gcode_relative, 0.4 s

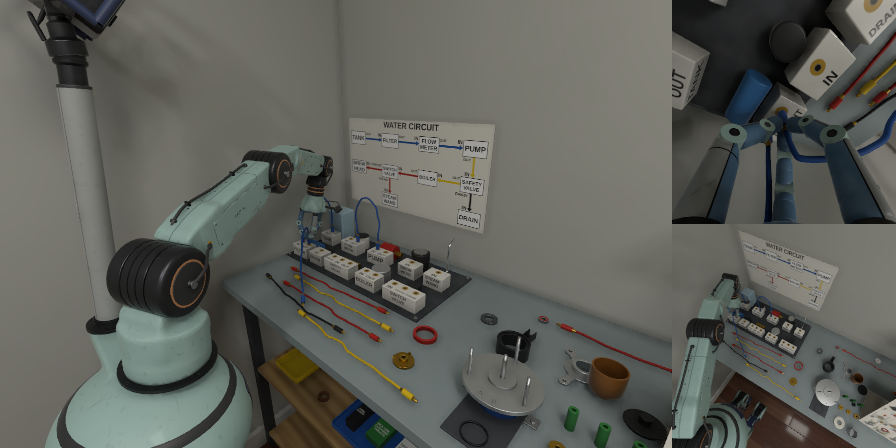R 545 334 85, -23 6 -97, -97 -9 23, 5, tips 0 -10 147, 9 6 147, -9 6 147. Base. Camera -154 -593 590, 62 69 -38, 73 -68 -5

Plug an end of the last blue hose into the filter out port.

G91 G1 X-0.4 Y0.0 Z-10.6 A0.0 B0.0 C0.0 S0.0
